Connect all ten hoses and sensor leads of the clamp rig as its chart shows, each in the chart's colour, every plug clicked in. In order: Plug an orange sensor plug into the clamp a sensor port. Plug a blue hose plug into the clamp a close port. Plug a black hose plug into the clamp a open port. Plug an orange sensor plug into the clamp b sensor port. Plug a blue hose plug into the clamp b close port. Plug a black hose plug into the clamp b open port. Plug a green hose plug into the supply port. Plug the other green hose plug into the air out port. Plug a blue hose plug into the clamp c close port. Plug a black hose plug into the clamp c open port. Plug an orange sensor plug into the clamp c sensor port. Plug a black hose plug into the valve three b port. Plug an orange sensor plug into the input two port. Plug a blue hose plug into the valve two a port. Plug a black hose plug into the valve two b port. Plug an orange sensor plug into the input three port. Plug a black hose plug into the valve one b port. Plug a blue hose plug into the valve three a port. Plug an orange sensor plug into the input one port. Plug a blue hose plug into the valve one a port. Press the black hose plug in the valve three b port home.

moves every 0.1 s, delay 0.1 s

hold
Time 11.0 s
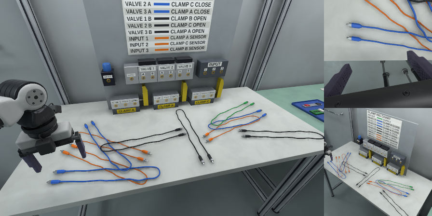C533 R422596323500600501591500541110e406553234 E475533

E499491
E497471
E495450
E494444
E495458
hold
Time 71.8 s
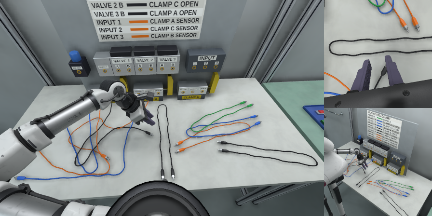C548 R489628345550586509516501401028e408575265 E496548

R521506459499544500500e504511520
R520506459499544500500e506510524
R519507459500544500500e508506527
R519508460500543501500
R518508461500543501500
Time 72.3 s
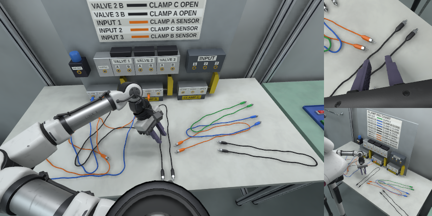C548 R499631325542586472444501417028e411580275 E496548

R517508462500543500500e515506535
R515511464500541500500e515503534
R513512469500536500500e517502533
R511513474500530500500
R510512480500520500500
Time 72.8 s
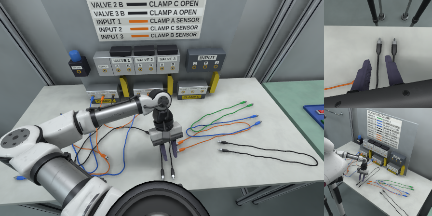C548 R507636307514586452404500472028e418583291 E496548

R508513484500511500500
R505508491
R502503496
hold
hold
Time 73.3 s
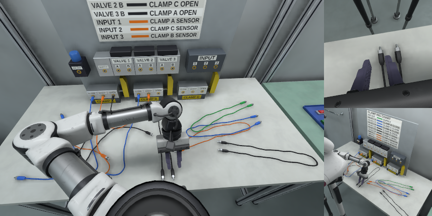C548 R509640302507586450401500486028e421586297 E496548

hold
R499506497500502500500
R498512494500504500500
R498517492500505500500
R498518493500505500500e503505502
R499516494
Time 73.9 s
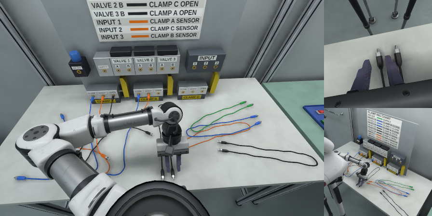C548 R509645300505586450400500491028e421588297 E496548

R500511496
R500506498
hold
R500500500
R500499500501500500472
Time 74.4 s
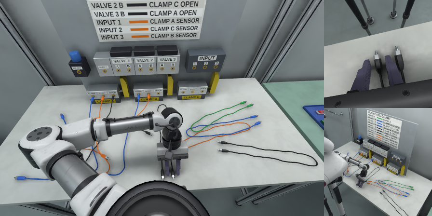C548 R508650298504586450400500493028e422590297 E496548

hold
R500500500
hold
hold
hold
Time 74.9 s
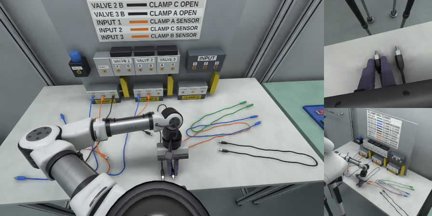C548 R508649298504587451400500493012e421589297 E496548

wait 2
R500490501
R500479504500498500500
R499469511500487500500
R499467519499474500500e487483481
R499471528499463500500
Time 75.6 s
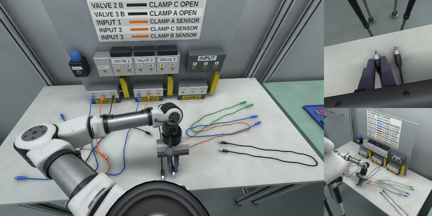C548 R508642300507587451401500487012e420587295 E496548

R499478535499458500500
R498485540499456500500e487494473
R497490542500456500500e489494475
R496494544500456500500e491494478
R495496544500456500500e493493481
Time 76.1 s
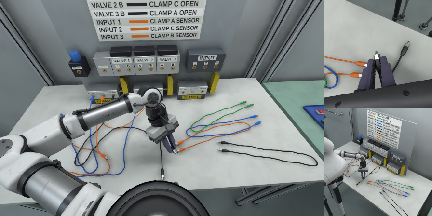C548 R508632317537587466433500426012e413581283 E496548

R495497545500456500500e494490485
R494497545501456500500e495489487
R493498545501456500500e498486492
R492498545500456500500e499482496
R492499545500456500500e502479503
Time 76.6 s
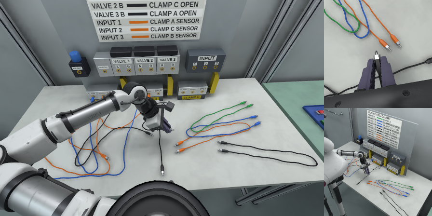C548 R505631339550587501503500400012e411577276 E496548

R491499544500456500500e505476508
R490499544500456500500e508473514
R490501543500456501500
R490502543500456501500
R490503543500456501500
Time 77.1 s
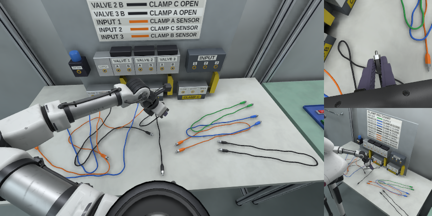C548 R500630362535587535571499430012e414564281 E496548

R489505541500457500500e520495537
R490506540500458500500e522498539
R491508538500464501500e523502538
R493510536500473501500e522507534
R495509530500485501500e517506524
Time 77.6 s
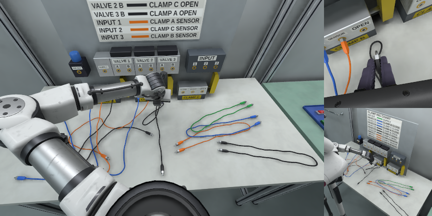C548 R495632382504587549600499494012e423562298 E496548

R497508522500494501500
R499504512
hold
R500500501
hold
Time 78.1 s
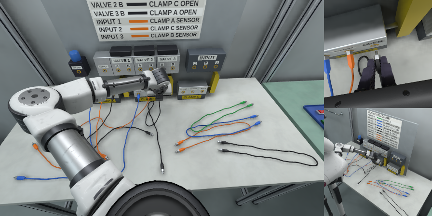C548 R494634392496587549600500507012e429564306 E496548

hold
hold
hold
hold
hold
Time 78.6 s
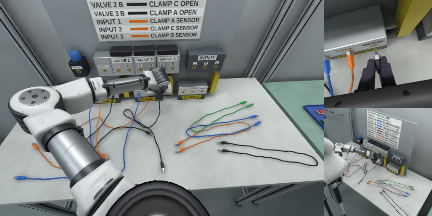C548 R494634392496587549600500507012e429564306 E496548

R499500502
R498500505501500501500
R499501506
R500501506
R500500506
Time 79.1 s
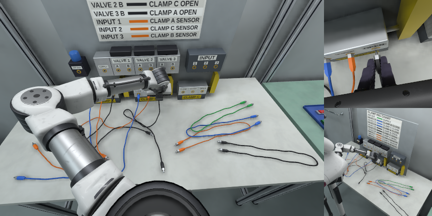C548 R494635394496587550600501507012e429565306 E496548

R499500507
R499500507
R499499509
R499500512502499500500
R499500514
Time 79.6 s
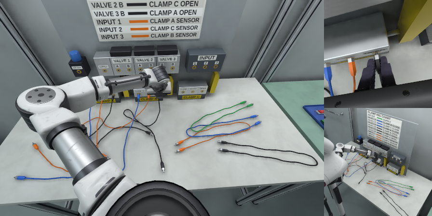C548 R493635396496587549600501507012e430565308 E496548

R498500513503500500500
hold
hold
R499500509
R499500507
R499500503
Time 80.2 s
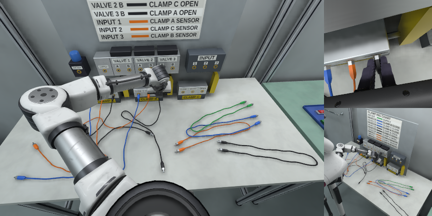C548 R493635398496587549600501507012e431566309 E496548

R499500499e498496497
Re498496497
R500500499
hold
hold
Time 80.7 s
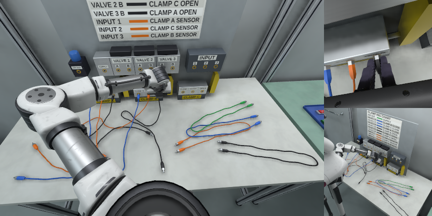C548 R493635397496586551600501507012e430565308 E496548

R499500499500500500516
hold
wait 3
R500499499
R501498497
R501493490
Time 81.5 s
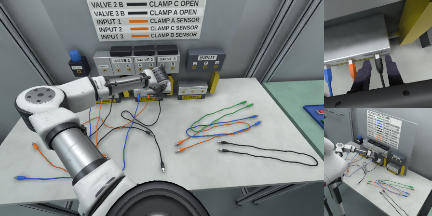C548 R493635397496586551600501507028e430565308 E496548

R503487481
R509479470500502500500
R521477465500506500500e495482489
R539481470500512500500e503486500
R557489480500517500500e514491515
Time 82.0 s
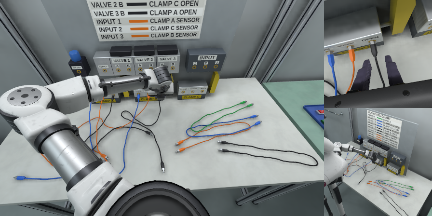C548 R497628386497586551600501504028e427560303 E496548

R567498491499520500500e523500527
R569502498499521500500e529505532
R568505502499521500500e532508533
R568506502500521499500e535510532
R568506503500521499500e539509531
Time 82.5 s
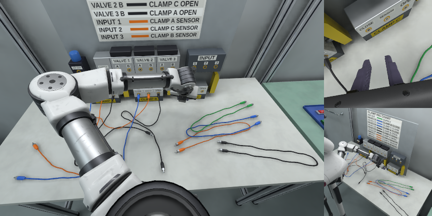C548 R528626381514586549596501472028e439560315 E496548

R568506503500521500500e540511529
R568506504500521500500e542512527
R567506503500521500500e545513525
R567506503500521499500e546513522
R567507503500521499500e549515520
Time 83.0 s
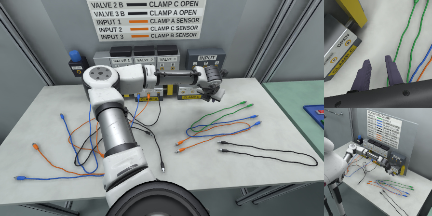C548 R562629382530587540579501439028e460565330 E496548

R566508504500521500500e551516517
R565509506500520500500e553518514
R561510514500519500500e554521510
R555512521501517500500e556523507
R544515524501514500500e551521503
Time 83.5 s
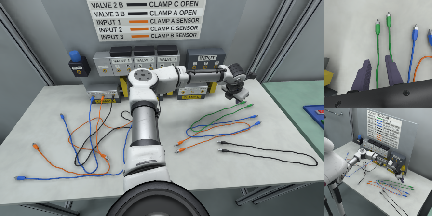C548 R595633385542587526553500415028e486574338 E496548

R533515523501509500500
R522514519500505499500
R513511514
R505506508
hold
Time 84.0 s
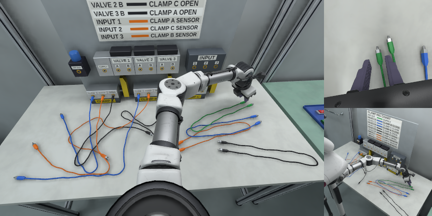C548 R611640395546587519539499408028e506583338 E496548

hold
hold
R502505500500500501497
R505510500
R507515500
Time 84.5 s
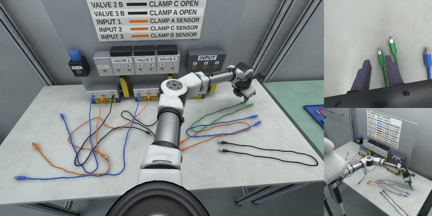C548 R612641396546587520540500408028e507583338 E496548

R506517501
R504515501
R503510501
hold
R501502500
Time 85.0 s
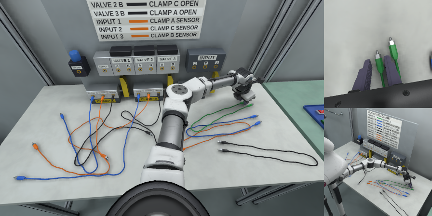C548 R614647396545587519540500408025e511587337 E496548

hold
hold
R500500499
R500500499501500500474
hold
hold
